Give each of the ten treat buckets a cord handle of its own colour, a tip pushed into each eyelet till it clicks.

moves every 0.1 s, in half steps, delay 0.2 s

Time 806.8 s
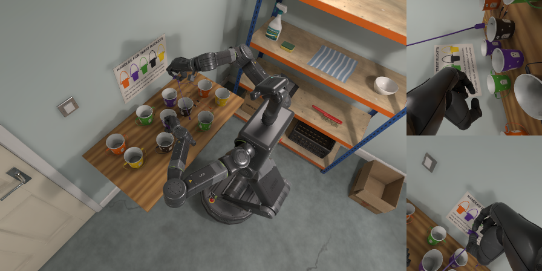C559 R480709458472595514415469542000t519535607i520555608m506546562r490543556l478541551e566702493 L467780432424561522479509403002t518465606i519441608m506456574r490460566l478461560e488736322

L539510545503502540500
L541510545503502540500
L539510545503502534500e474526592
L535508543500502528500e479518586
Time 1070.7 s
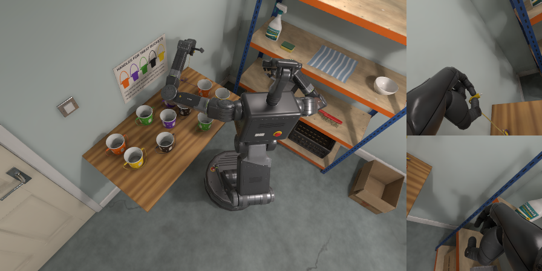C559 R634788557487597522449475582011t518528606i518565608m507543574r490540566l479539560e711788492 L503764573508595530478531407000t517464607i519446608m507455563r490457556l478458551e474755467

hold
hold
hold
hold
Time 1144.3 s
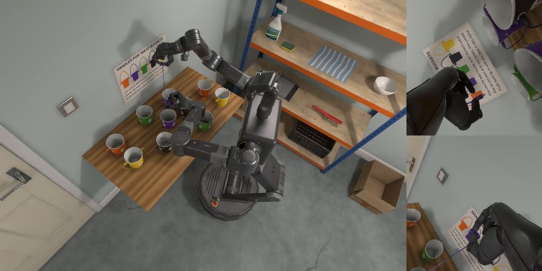C559 R462705474469595503406469510000t518536606i519554608m507545563r490543556l478542551e531727510 L465782476402519490510500401004t518467606i519439608m506457575r490460566l479461560e491749385

hold
hold
hold
hold
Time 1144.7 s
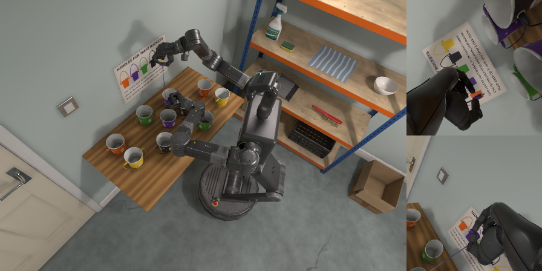C559 R463705474469595503406469511000t518536606i519554608m507545563r490543556l478542551e531727510 L465782476402519490510500401004t518467606i519439608m506457575r490460566l479461560e491749385

L500498498
L498498498
L496498500
L496498500
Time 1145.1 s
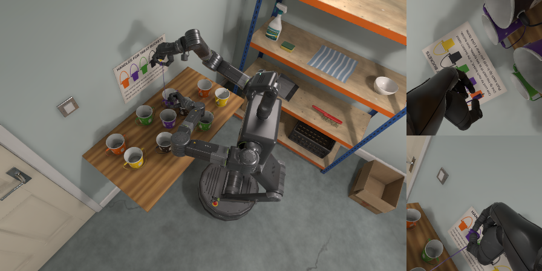C559 R463705474469595503406469511000t518536606i519554608m507545563r490543556l478542551e531727510 L465782476402519490510500401004t518467606i519439608m506457575r490460566l479461560e491749385

L496498500
L494498498
L494498498
L494498496
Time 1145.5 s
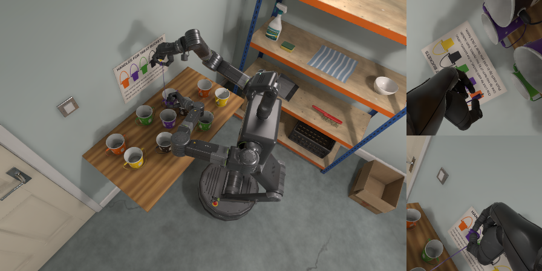C559 R462705474469595503406469511000t518536606i519554608m507545563r490543556l478542551e531727510 L463782476402519490510500401004t518467606i519439608m506457575r490460566l479461560e491750385

L494500496
L494500496
L496498498
L498498498
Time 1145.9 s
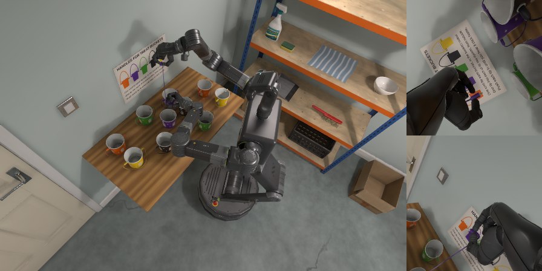C559 R463705474469595503406469511000t518536606i519554608m507545563r490543556l478542551e531727510 L462783476402519490510500401004t518467606i519439608m506457575r490460566l479461560e491750385

hold
hold
Rt500510496i503487491
hold
hold
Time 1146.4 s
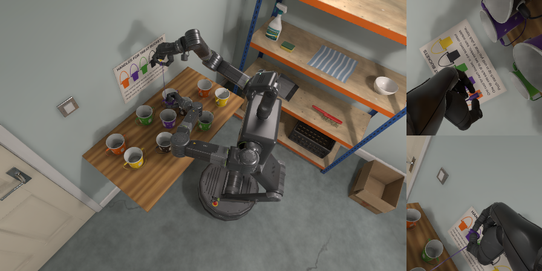C559 R463705474469595503406469511000t518536606i519554608m507545563r490543556l478542551e531727510 L461783476402519490510500401004t518467606i519439608m506457575r490460566l479461560e491750384

hold
hold
hold
hold
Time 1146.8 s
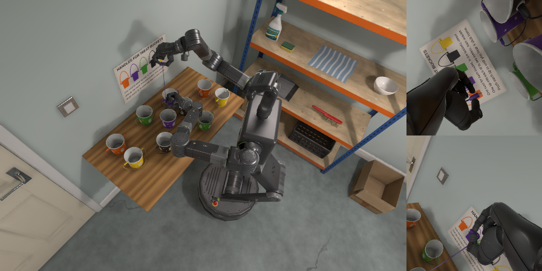C559 R463705474469595503406469511000t518536606i519554608m507545563r490543556l478542551e531727510 L461783476402519490510500401004t518467606i519439608m506457575r490460566l479461560e491750384

hold
hold
hold
hold
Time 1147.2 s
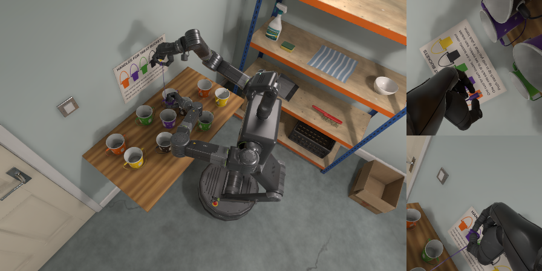C559 R463705474469595503406469511000t518536606i519554608m507545563r490543556l478542551e531727510 L461783476402519490510500401004t518467606i519439608m506457575r490460566l479461560e491750384

hold
hold
hold
hold
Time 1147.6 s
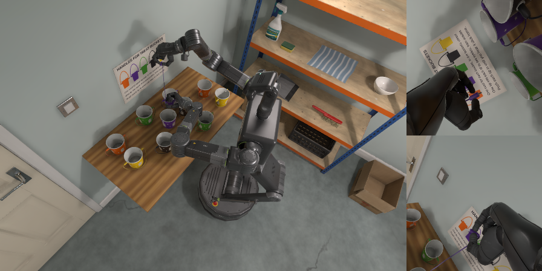C559 R463705474469595503406469511000t518536606i519554608m507545563r490543556l478542551e531727510 L461783476402519490510500401004t518467606i519439608m506457575r490460566l479461560e491750384

hold
Lt500497500i500503500
Lt500495500i500505500
Li500505500
Li501506499
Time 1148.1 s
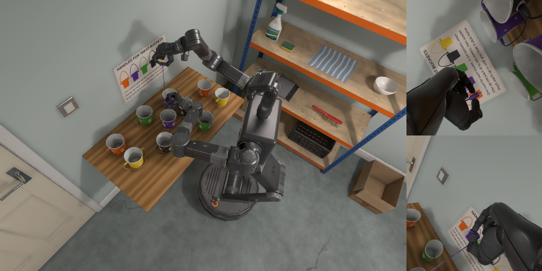C559 R463705474469595503406469511000t518536606i519554608m507545563r490543556l478542551e531727510 L461783476402519490510500401004t518467606i519439608m506457575r490460566l479461560e491750384

Lt500502499i500501498m500500499r500500499l500500499
Lm500500498r500500498l500500498
Li500500499
Lt500499499i500501500m500500498r500500498
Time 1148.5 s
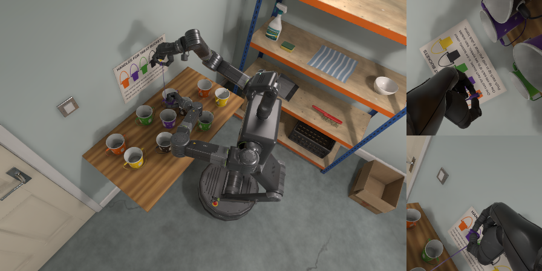C559 R463705474469595503406469511000t518536606i519554608m507545563r490543556l478542551e531727510 L461783476402519490510500401000t517465607i519443608m506457574r490460566l479461559e491750384

hold
Ll500500499
Lt500499500
hold
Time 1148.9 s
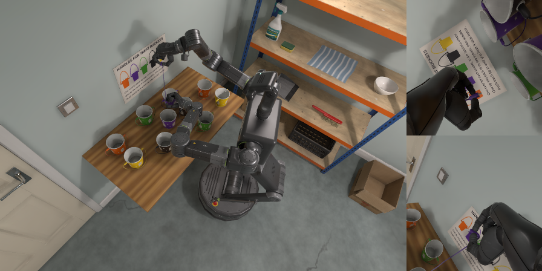C559 R463705474469595503406469511000t518536606i519554608m507545563r490543556l478542551e531727510 L461783476402519490510500401001t517466606i518443608m507457572r490460564l479461558e491750384

Lt500497499i500503499m500500498r500500499
Lt501496499m500500497r500500497l501499498
Lm500500497
Lt501496499i501503499m500500497r500500497l501499498
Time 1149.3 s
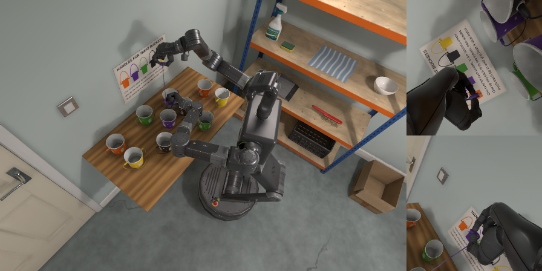C559 R463705474469595503406469511000t518536606i519554608m507545563r490543556l478542551e531727510 L461783476402519490510500401000t517465606i518443608m507457571r490460563l478461557e491750384

Lm500500497r500499498l500500498
Lm500500497r500499498l500500498
Li500504498m500499498
R504500498t500511495i503486489 Lt500495497i500505497r499499499l500499499
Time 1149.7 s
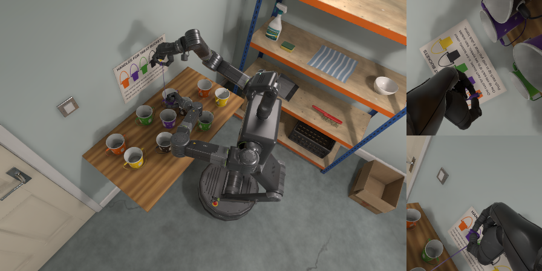C559 R463705474469595503406469511000t518536606i519554608m507545563r490543556l478542551e531727510 L461783476402519490510500401000t518464606i519443608m507457567r490459560l479460554e491750384

R506504500t501512495 L500496498t501491495i502509495
R508512502500500498500 L498496496502500498500t502486492i503513492m500500499r499499499l500499499
R512526504498502498500t501512494i503486488 L498494494502500496500m500499499r500499498
R516538508496504496500 L496494490504500492500m500499498l500500499
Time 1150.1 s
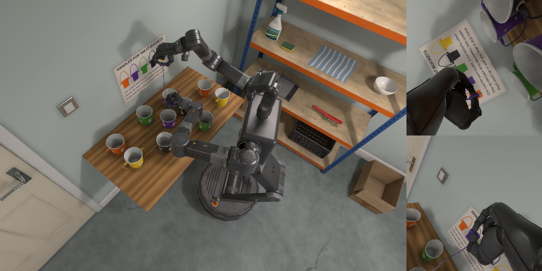C559 R463706474469595503406469510000t518536606i519554608m507545563r490543556l478542551e532727510 L461783476402519490510500401000t518464605i519444608m507456565r490458558l479459553e491750384

R522548512496504496500e515534532 L496492484508500488500l500500499
R526552514496504496500e523526540 L496488478512498484500
R530554515496504494500e533524549 L496486472516498478500r500499499
R530552513496504494500e537516549 L497484468518496472500
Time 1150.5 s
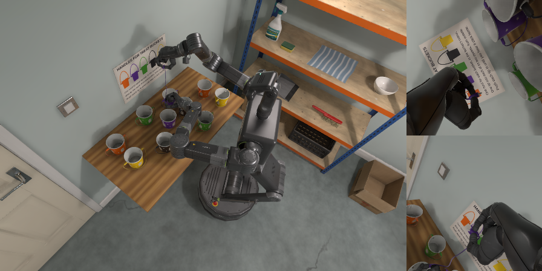C559 R466714476471596502405471513000t518536606i519554608m507545563r490543556l478542551e534734516 L460782474404525491511503401000t518463605i519444607m507455563r490457557l478459552e490750380

R530552513494504494500 L497484462519496468500
R530550513494504494500 L497484462521496468500e493494446
R530548513494504494500e529524532 L497484460521498468500
R530550513496504494500e537516537 L497482462521498468500
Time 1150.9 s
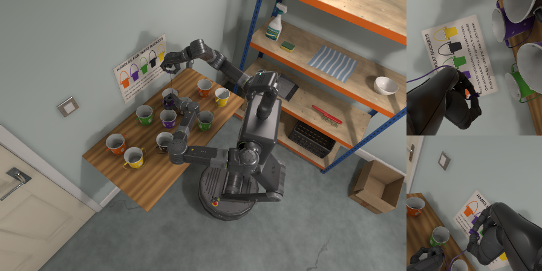C559 R471724479474597500405475517000t518536606i519554608m507545563r490543556l478542551e539737523 L460780469410542492514512402000t518463605i519444607m507455563r490457556l478459551e489749373

R528552514496506494500e535520533 L499486462521496468500
R528550514494506492500 L499488464519496468500
R526550512494504492500 L499490468519498466500
R524552510494504492500 L497492470521498466500
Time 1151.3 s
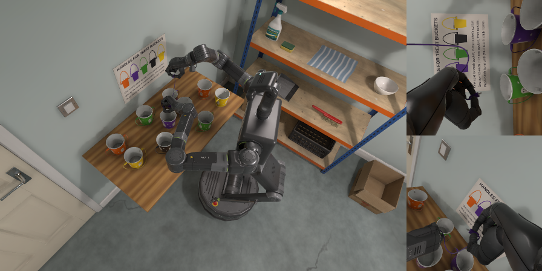C559 R477735482478597497405479521000t518536606i519554608m507545563r490543556l478542551e546741530 L459778462421562498519522404000t518463605i519444607m507455563r490457556l478459551e488749362

R522550508494506494500 L500494474521496468500
R522550506494506494500 L502496476521496468500
R522550506494506494500 L502496476521496468500
R522552506494506492500 L500496476521498468500
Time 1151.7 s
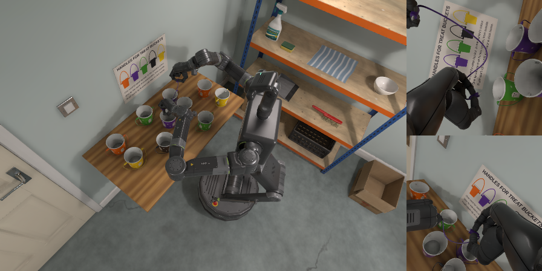C559 R482745485482598493404484525000t518536606i519554608m507545563r490543556l478542551e551748534 L460778457438578507527530409000t518463605i519444607m507455563r490457556l478459551e489750352

R522552506494506492500 L500498476519498468500
R520554504494506492500 L500498476519498468500
R516556502494506494500 L502498480521496468500
R514558498494504494500 L502502484521496468500
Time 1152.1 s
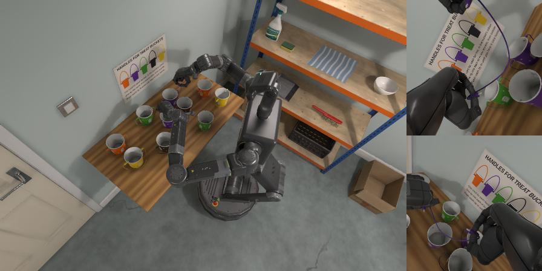C559 R486756486486598490405490530000t518536606i519554608m507545563r490543556l478542551e556754537 L460778453456588518537536414000t518463605i519444607m507455563r490457556l478459551e490753344

R508562494494504494500 L504504490519498468500
R506564490494506494500e514526502 L504504494519498468500e506508482
R504560488496506494500 L502504496518498472500
R502550490496504496500 L502504496516498478500
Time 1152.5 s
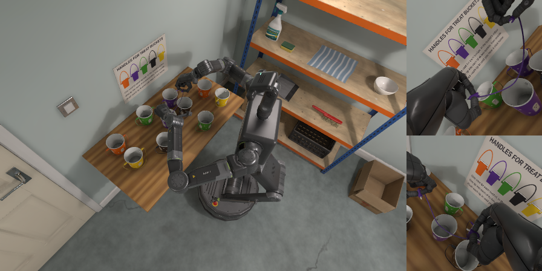C559 R489768486490598486406495533000t518536606i519554608m507545563r490543556l478542551e560761538 L461779450476592530547538420000t518463605i519444607m507455563r490457556l478459551e492756339

R502536492496502496500 L504502498512498484500
R502522494498502498500 L502502498508498488500
R502510496
hold
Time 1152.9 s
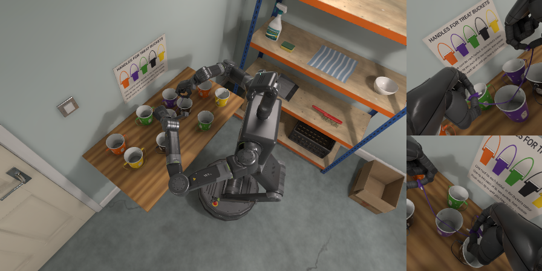C559 R489779484493598483407500536000t518536606i519554608m507545563r490543556l478542551e562765538 L462780450491591539554538425000t518463605i519444607m507455563r490457556l478459551e493758336

hold
hold
hold
L504498500
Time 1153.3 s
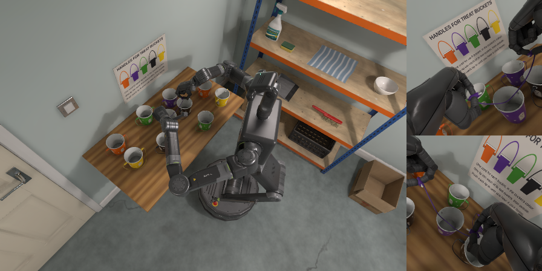C559 R489780484493598483407500537000t518536606i519554608m507545563r490543556l478542551e562766538 L462780450493591541555537426000t518463605i519444607m507455563r490457556l478459551e493758336

R502498500
hold
L502498500
R502498500
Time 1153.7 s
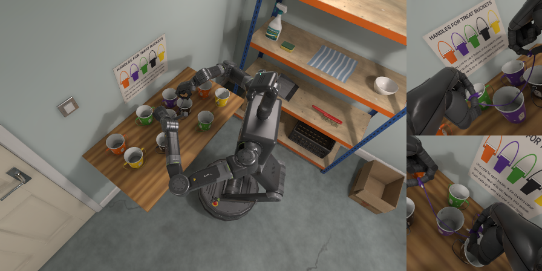C559 R489780484493598483407500537000t518536606i519554608m507545563r490543556l478542551e562766538 L462780450493591541555537426000t518463605i519444607m507455563r490457556l478459551e493758336

hold
hold
hold
hold
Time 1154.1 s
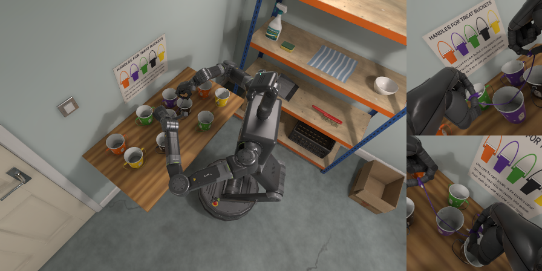C559 R489780484493598483407500537000t518536606i519554608m507545563r490543556l478542551e562766538 L462780450493591541555537426000t518463605i519444607m507455563r490457556l478459551e493758336

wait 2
R500508500 L506508498500494500500
R500520504 L508520498500488500500
R500538508502498500500 L514540498500478500500
R498550510 L518554496500468500500
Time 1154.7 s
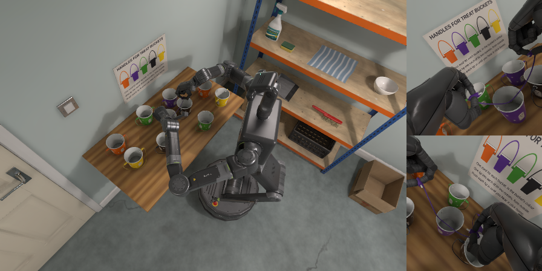C559 R489782484493598483407500537000t518536606i519554608m507545563r490543556l478542551e563767538 L463782450492591540558537428000t518463605i519444607m507455563r490457556l478459551e493760336

R498562512502498500500 L522566496500462498500
R496566514502498500500 L520568496502460498500
R492566514 L514566500502462500500e515560530
R484564516502500500500 L506564506500464500500
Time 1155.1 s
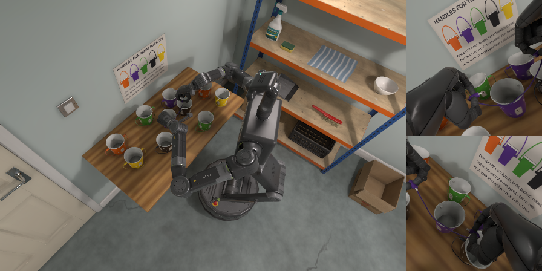C559 R488794487494599484406500535000t518536606i519554608m507545563r490543556l478542551e568772539 L466794450484591538574537443000t518463605i519444607m507455563r490457556l478459551e496772339

R468558515502504500500 L488558516500470500500
R454552517502508500500 L470554525500478500500
R446546515500508500500 L458548529500486502500
R448542513500506500500e476512480 L456542529500492502500
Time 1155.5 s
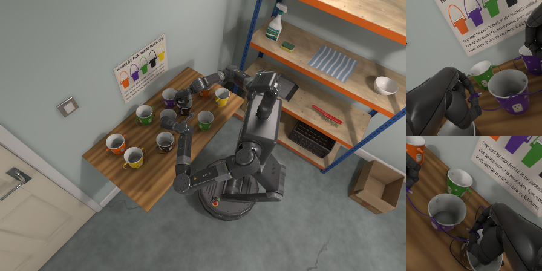C559 R482806490494599485407500537000t518536606i519554608m507545563r490543556l478542551e568776537 L464806452476591534584537460000t518463605i519444607m507455563r490457556l478459551e498781347

R460536509 L468536523500496500500
R474528506502504502500 L478530514500498500500
R488522502 L490522506
R496512500 L496512502
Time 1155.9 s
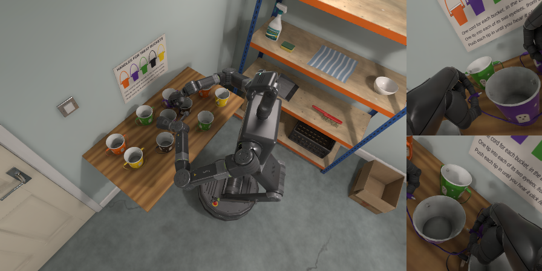C559 R474814493494599485408500540000t518536606i519554608m507545563r490543556l478542551e565778534 L457814457475591533586536463000t518463605i519444607m507455563r490457556l478459551e499784352

R500506500 L500506498
hold
hold
hold
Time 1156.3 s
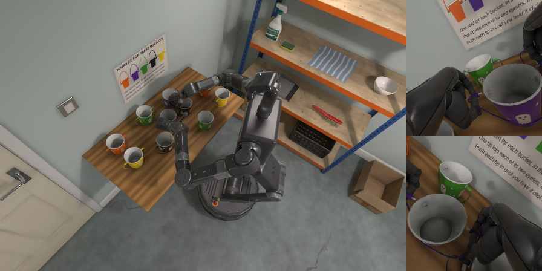C559 R473816493493599486409500541000t518536606i519554608m507545563r490543556l478542551e565780533 L456817458475591533586537464000t518463605i519444607m507455563r490457556l478459551e500785354

hold
hold
hold
L500496498
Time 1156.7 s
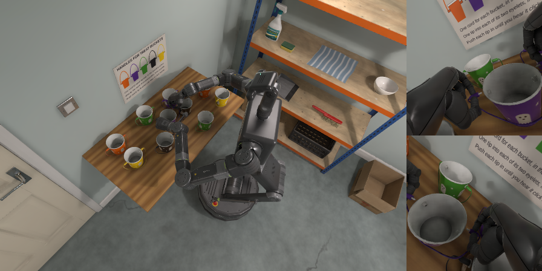C559 R473817493493599486409500541000t518536606i519554608m507545563r490543556l478542551e565780533 L456817458475591533586537464000t518463605i519444607m507455563r490457556l478459551e500785354

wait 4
R500498494498498500500 L502500500
R500498490496498500500 L504500504498502502500
R498498488 L506500506
R498498490498500502500 L506498506
R498498492 L504500504
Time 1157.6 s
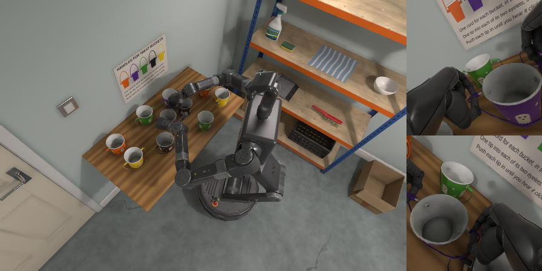C559 R472817492493598484408501540000t518536606i519554608m507545563r490543556l478542551e564780533 L456817458474591532585537463000t518463605i519444607m507455563r490457556l478459551e500785355

R498498494
R494498494 L496498498e496492500
R488498492 L488496494
R482498492 L482496492
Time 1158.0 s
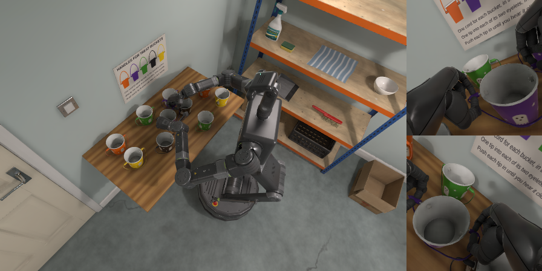C559 R472817491493598483408500540000t518536606i519554608m507545563r490543556l478542551e564780532 L456817459474591532585537463000t518463605i519444607m507455563r490457556l478459551e500786355

R482496492 L482498490
R486496492 L484498492
R492496494 L490496494
R498494500 L496492494
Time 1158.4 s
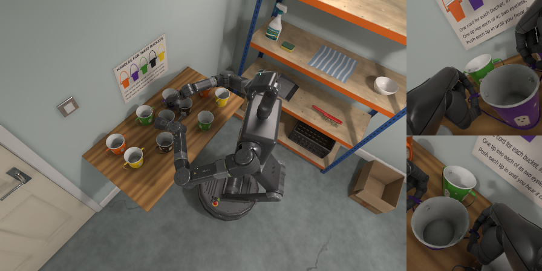C559 R468817490493598483408500540000t518536606i519554608m507545563r490543556l478542551e561781530 L452817458474591532585537463000t518463605i519444607m507455563r490457556l478459551e499784354

R502490506 L498490490
R506486510 L496488488
R506486510 L496486488
R506486508 L498486490
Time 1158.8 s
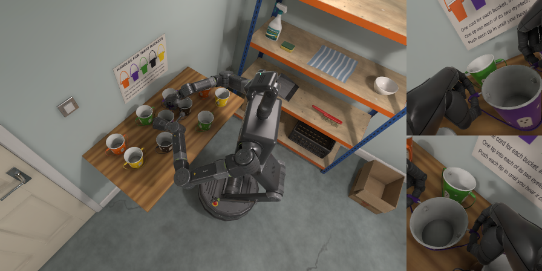C559 R468815491493598483408500540000t518536606i519554608m507545563r490543556l478542551e561780530 L451816457474591532585537463000t518463605i519444607m507455563r490457556l478459551e498783353

R506488506 L498488490
hold
L500494496
hold
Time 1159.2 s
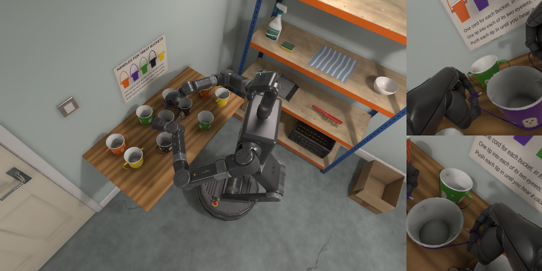C559 R469814492493598483408500540000t518536606i519554608m507545563r490543556l478542551e561779531 L450814455474591532585537463000t518463605i519444607m507455563r490457556l478459551e498782352

hold
hold
hold
hold
